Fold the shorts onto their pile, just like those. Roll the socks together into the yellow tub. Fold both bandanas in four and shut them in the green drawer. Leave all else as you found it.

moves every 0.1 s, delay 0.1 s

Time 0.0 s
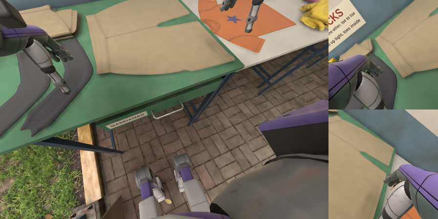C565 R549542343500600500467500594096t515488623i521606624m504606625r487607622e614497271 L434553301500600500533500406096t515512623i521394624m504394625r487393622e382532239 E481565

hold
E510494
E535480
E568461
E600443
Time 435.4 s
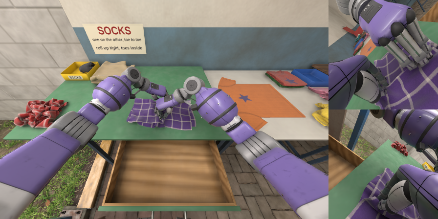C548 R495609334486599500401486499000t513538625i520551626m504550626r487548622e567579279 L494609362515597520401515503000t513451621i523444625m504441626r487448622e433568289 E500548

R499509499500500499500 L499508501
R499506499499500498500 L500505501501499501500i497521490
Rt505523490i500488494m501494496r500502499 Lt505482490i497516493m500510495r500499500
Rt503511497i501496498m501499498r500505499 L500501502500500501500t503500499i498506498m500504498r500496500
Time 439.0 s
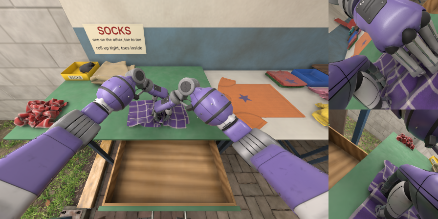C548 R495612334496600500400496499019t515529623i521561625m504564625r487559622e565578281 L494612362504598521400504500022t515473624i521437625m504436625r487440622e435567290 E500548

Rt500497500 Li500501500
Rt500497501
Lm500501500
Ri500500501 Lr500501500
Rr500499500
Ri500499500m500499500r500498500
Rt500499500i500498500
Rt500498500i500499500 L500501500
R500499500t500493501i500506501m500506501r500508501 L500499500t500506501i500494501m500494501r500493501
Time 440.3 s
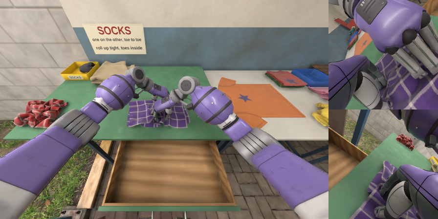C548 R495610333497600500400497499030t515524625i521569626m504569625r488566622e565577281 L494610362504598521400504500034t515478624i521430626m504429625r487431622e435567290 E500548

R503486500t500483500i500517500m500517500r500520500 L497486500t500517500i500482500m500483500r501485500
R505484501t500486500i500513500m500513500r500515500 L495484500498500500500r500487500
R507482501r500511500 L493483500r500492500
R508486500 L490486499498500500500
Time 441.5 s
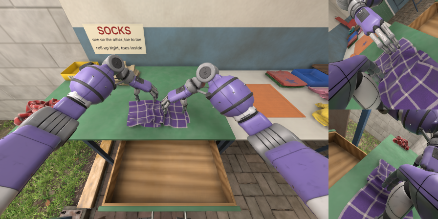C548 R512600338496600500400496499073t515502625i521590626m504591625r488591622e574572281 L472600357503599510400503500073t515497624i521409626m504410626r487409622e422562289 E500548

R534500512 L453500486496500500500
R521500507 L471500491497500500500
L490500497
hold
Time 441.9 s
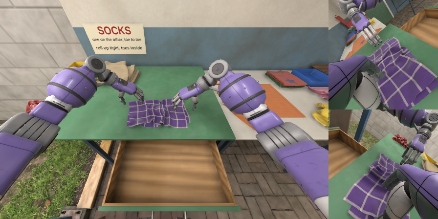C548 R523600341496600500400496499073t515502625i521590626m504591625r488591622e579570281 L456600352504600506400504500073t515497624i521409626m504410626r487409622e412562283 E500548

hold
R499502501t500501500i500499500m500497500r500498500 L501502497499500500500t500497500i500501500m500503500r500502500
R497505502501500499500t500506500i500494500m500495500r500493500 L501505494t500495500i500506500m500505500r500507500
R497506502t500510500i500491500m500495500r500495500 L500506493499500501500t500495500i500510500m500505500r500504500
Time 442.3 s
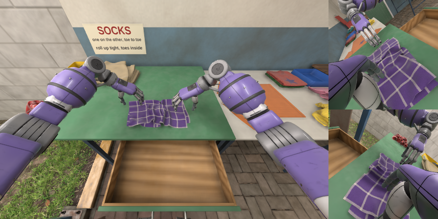C548 R523600342496600500400496499072t515503625i521590626m504589625r488590622e578570281 L456600351504600505400504499070t515496624i521410626m504411626r487410622e411562283 E500548

R497506501500500499500t500511500i500490500m500493500r500495500 L500505494499500501500t500493500i500510500m500507500r500506500
R497505501t500510500i500491500r500495500 L500506494499500501500t500489500i500505500r500505500
R497505502t500504500i500495500m500493500r500493500 L500506494499500501500t500489500i500505500m500507500r500507500
R498505502500500499500t500507500i500494500m500490500r500489500 L500506494t500490500i500505500m500505500r500510500
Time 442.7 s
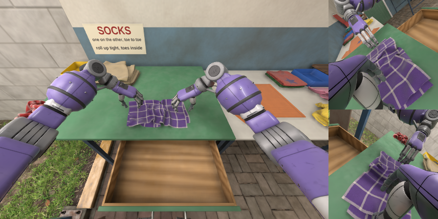C548 R522603342498600500400498499049t515516625i521577626m504581626r488582622e577570281 L456603348502600504400502500051t515486624i521420626m504419626r487418622e410564281 E500548

R498506501t500505500i500493500m500493500r500493500 L501505495499500500500t500496500i500507500m500507500r500507500
R498506501t500509500i500493500m500494500r500494500 L501505496499500500500t500493500i500506500m500511500r500509500
R499506501t500506500i500493500m500493500r500492500 L500506497499500501500t500495500i500508500m500507500r500507500
R499505501500500499500t500509500i500493500m500489500r500492500 L500506497499500501500t500490500m500506500r500506500
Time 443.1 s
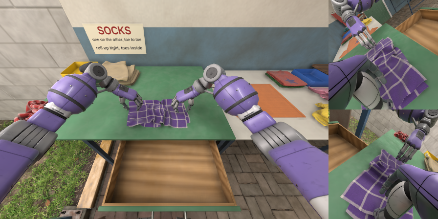C548 R521605343499600500400499499033t515523625i521569626m504572626r488572622e576571282 L456605346502600502400502499033t515477624i521428626m504430626r487429622e409565280 E500548

R499506500i500493500m500493500r500493499 L500506498498500501500t500489500i500508500m500508500r500507500
R499506500t500510500i500493500m500494500r500494499 L500506499t500490500i500507500m500511500r500506500
R499506500t500505500i500493500m500494500r500494500 L501506499t500496500i500507500m500506500r500506500
R500506500t500506499i500494499 L501506499t500496500i500507500m500505500r500506500
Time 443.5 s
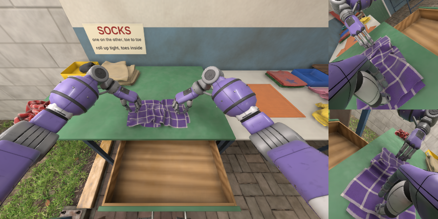C548 R521608343500600500400500499013t515533625i521561626m504562626r488563621e575571281 L456608345500600500400500499011t515465625i521438626m504440626r487437622e410566280 E500548

R500507500500500499500t500504499m500498499r500494500 L500507500t500495499i500504499m500502499r500509500
R500508500t501513496i500493497m500497498r500492500 L500508500t501483494i500510496m500506497r500508499
R500507500t499503500i500495500m500495500r500496500 L500507500t500497500i500506500m500505500r500504499
R500506500t499501501i500498501m500496501r500495500 L500506500t499501502i500502501r500503500
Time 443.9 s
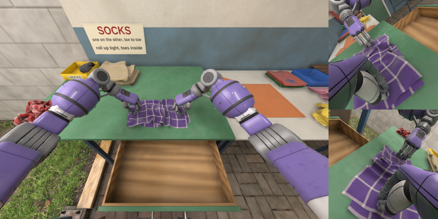C548 R521611343500600500400500499000t516542623i521553624m504557624r488554622e574572281 L457611345500600500400500499000t515456622i521446624m504445624r487447622e410567279 E500548

R500504500t499500502i500497501m500496501r500494500 L500504500t500501502i500504500m500503501r500504500
Rt500503500i500495499m500495500 L499503500t500496500i500506499m500505500r500505500
R501503500t500506500i500495499m500494500r500496500 L498503500t500495500m500505500r500504500
R502503500m500495500 Lt500494500m500504500
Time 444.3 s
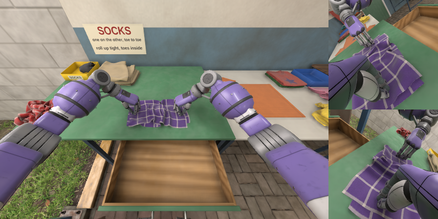C548 R520612343500600500400500499000t515541625i521551626m504551626r488549622e574573281 L457612346501600501400501499000t515459625i521448626m504450626r487451622e411568279 E500548

R504503500t500506499 L497503500t502485494i499510496m500504497
R505503500t501513495i499491496m500496497 L496503500t504468486i498520491m501510495
R506503499t503523490i498484494m501493496 L496503500t506458477i497526486m501513493
R507503499t504529485i497480491m501491495 L496503499t506460478
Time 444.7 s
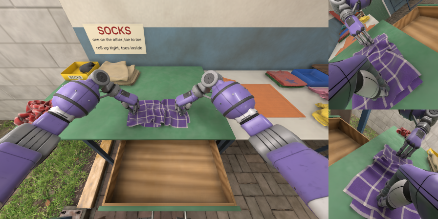C548 R522612343500600500400500499000t515544625i522551626m504548625r488547622e575572281 L456612345501600501400501499000t514454624i521448626m504453625r487453622e410567279 E500548

R507503499t504527486 L495503499m501512493
R508503499t504526487 L494503499
R509502499 L493503499
R510502498 L493503499
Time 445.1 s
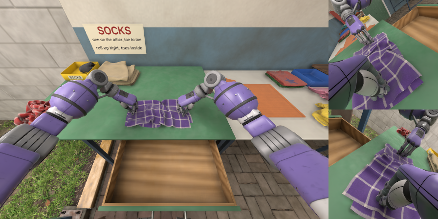C548 R525612343500600500400500499000t514547623i523549625m503547625r488547622e576573280 L454612345501600501400501499000t513451624i522449626m503453625r487453622e410567279 E500548

R511502498 L493503499t507464479
R512502498 L492503498
R512502499 L492503498
R512502499 L492503498
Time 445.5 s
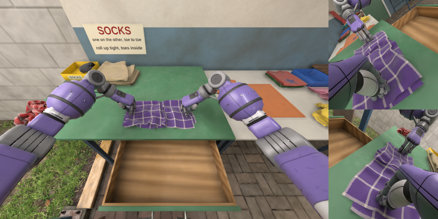C548 R529612342500600500400500499000t514547623i523549625m503547625r488547622e579573278 L451612345501600501400501499000t513451624i522449626m503453625r487453622e408567278 E500548

R513502498 L491503499
R514502498 L491503499
R514502498 L491503498
R509502499
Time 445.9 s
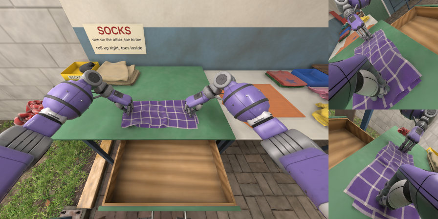C548 R534612341500600500400500499000t514547623i523549625m503547625r488547622e582572277 L448612344501600501400501499000t513451624i522449626m503453625r487453622e407567277 E500548

L496503499
L498503500
hold
hold
hold
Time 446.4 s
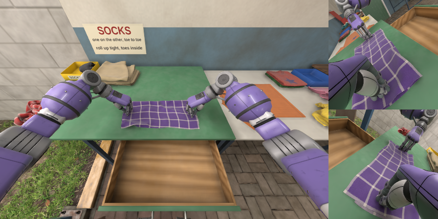C548 R535612341500600500400500499000t514547623i523549625m503547625r488547622e583572276 L447612344501600501400501499000t513451624i522449626m503453625r487453622e406567277 E500548

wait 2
R501501500 L498502500i496523488
R501495500t504522490i496485493m502494496r500501500 L499496500t506469483i497523489m502509495r500499500
R500488500t503511495i497491496m501497498r500502500 L499489500t504483492i497514494m501505497
R499485499t501494500i498504500m500507500r500507499 L501485501t502505500i499500499m501493501r500492500
R497487498t501495501i498503500m500503500r500504500 L503487501t502504501i500502499m501497500r500498500e498492504
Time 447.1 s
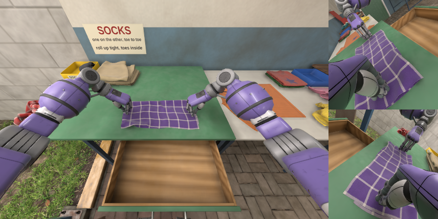C548 R535608341500600500400500499000t514547623i523550626m504548625r488549622e583571277 L447609344500600501400500499000t513452624i519447626m503453625r487452622e406566276 E500548

R493490498t501491501i500506500m500508500r500508500 L507490504501500500500t502509501i501498500m500493501r500494500
R488492497t501494501i499502500m500504500r500503500e500497502 L511492506503499500500t501506501i500501499m500496501r500499500
R482495494t501491500i499507500m500508500r500507500 L518494508503499499500t501510500i501493500m500491500r500493500
R476495492500499501500t500497500i499502500m500502500r500502500 L523494511503500499500t500502500i501500499m501498500r500499500
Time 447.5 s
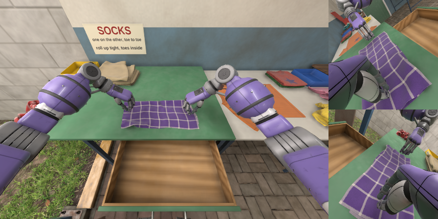C548 R532604340501600500400501499002t515539624i521555626m504555625r488556621e583570277 L451605346500600503400500499000t515460625i520446626m504447626r487446622e406564278 E500548

R471496491t500493500i500507500m500507500r500507500 L528495513503500500500t500506500i500495500m500494500r500494500
R469496491t500497500i500503500m500503500r500503500 L530497514504499500500t500503500i500499499m500497500r500497500
R469497492t500493500i500507500m500507500r500507500 L529498513504499499500t500508500i500493500m500492500r500492500
R470499493500499500500t500498500i500502500m500502500r500502500 L528498512504500499500t500502500i500498500m500498500r500498500
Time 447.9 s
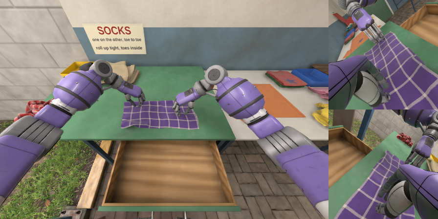C548 R519603336500600500400500498015t515532624i521562626m504562625r487562622e580572279 L463603352501600508400501498010t515465624i521441625m504441625r487440622e412564283 E500548

R471501494t500493500i500507500m500506500r500507500 L528500511503500499500t500506500i500494500m500495500r500495500
R471503495t500498500i500502500m500502500r500502500 L528503509503499500500t500502500i500498500m500498500r500498500
R470505495t500493500i500507500m500507500r500507500 L529505509503499500500t500507500i500493500m500493500r500493500
R470507496500499501500t500498500i500502500m500502500r500502500 L528507508503499500500t500502500i500498500m500498500r500498500
